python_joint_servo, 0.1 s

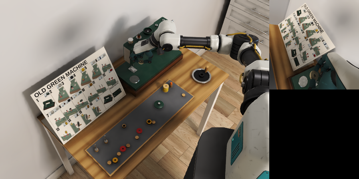R joints -4 68 102 64 -53 6, 448 -494 248, 0 0 -100, 99 12 0, 11, tips 17 28 106, 18 65 107, 6 44 68, -10 41 61, -21 40 55. Torso joints 427. Base. Camera 261 391 1222, 15 -59 -80, -97 -24 0
arm.servo_j([-0.072, 1.183, 1.781, 1.118, -0.930, 0.096])
arm.gripper.move(0.011)
arm.move_thumb(0.017, 0.028, 0.106)
arm.move_index(0.018, 0.065, 0.107)
arm.move_middle(0.006, 0.044, 0.068)
arm.move_ring(-0.010, 0.041, 0.061)
arm.move_little(-0.021, 0.040, 0.055)
torso.move(0.427)
base.move(0.000, 0.000, 0.000)

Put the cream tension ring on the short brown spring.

arm.servo_j([-0.015, 1.250, 1.698, 1.136, -0.951, 0.177])
arm.gripper.move(0.010)
arm.move_thumb(0.017, 0.029, 0.106)
arm.move_index(0.018, 0.063, 0.107)
arm.move_middle(0.006, 0.044, 0.069)
arm.move_ring(-0.010, 0.041, 0.060)
